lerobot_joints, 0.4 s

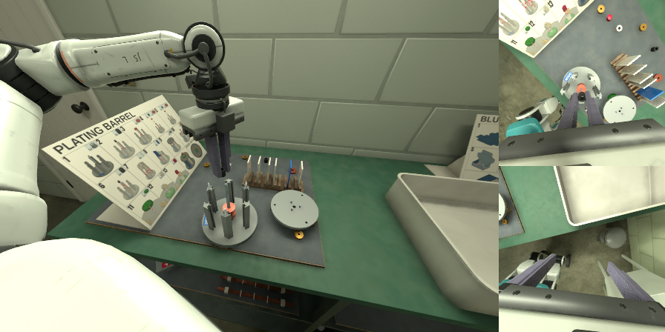R joints -12 130 27 103 -49 91 -153, 383 -348 289, 0 0 -100, 0 -100 0, 128. L joints 129 61 -110 113 -67 97 -50, 388 285 218, 0 1 -100, 98 -18 0, 18. Torso joints 368. Head 32 38. Camera 143 46 489, 67 42 -62, 53 -85 0
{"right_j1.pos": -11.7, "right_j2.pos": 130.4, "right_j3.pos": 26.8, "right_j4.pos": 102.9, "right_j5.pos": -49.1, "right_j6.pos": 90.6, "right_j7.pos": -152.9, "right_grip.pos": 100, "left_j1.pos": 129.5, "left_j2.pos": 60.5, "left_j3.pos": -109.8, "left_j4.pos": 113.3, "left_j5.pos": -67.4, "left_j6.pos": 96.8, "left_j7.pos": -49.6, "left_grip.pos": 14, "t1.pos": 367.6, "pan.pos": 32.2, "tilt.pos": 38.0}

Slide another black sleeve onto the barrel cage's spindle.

{"right_j1.pos": -11.6, "right_j2.pos": 130.3, "right_j3.pos": 26.8, "right_j4.pos": 102.9, "right_j5.pos": -49.2, "right_j6.pos": 90.5, "right_j7.pos": -152.9, "right_grip.pos": 100, "left_j1.pos": 128.6, "left_j2.pos": 59.7, "left_j3.pos": -109.3, "left_j4.pos": 116.1, "left_j5.pos": -66.9, "left_j6.pos": 95.0, "left_j7.pos": -46.1, "left_grip.pos": 9, "t1.pos": 367.6, "pan.pos": 32.2, "tilt.pos": 38.0}
